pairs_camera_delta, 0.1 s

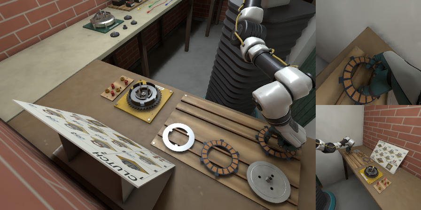R 417 129 565, 6 64 76, 89 31 -33, 27, tips 16 14 126, 21 78 126, 6 35 76, -9 33 67, -20 32 66. Base. Camera 558, -6 -64 -76

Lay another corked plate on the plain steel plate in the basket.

position x=-1 y=+1 z=+1 rotation rx=+0.1 ry=-0.1 rz=+0.0 grip=+32 thumb thumb_x=-2 thumb_y=-22 thumb_z=-2 index index_x=+1 index_y=+19 index_z=-1 ring ring_x=+0 ring_y=+0 ring_z=+1 little little_x=+1 little_y=+0 little_z=-1 | base forward=+0 left=+0 turn_left=+0.0
